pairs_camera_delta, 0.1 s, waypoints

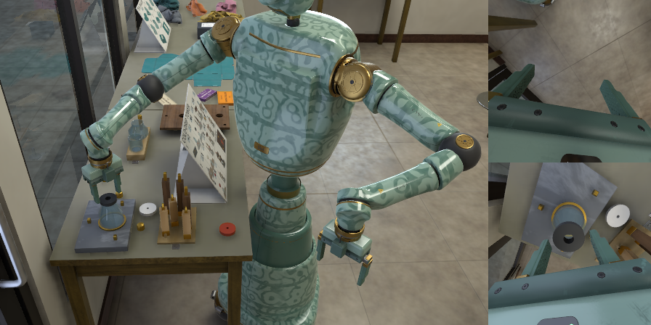R -428 99 1419, -3 81 58, 70 -40 59, 65. L 245 267 1154, -3 82 58, 75 40 -53, 110. Base. Camera 1051, 3 -82 -58

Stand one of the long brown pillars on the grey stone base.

R: position x=+28 y=-35 z=-11 rotation rx=-1.3 ry=-6.8 rz=-7.0 | L: position x=+0 y=+0 z=+0 | base forward=+0 left=+0 turn_left=+0.0
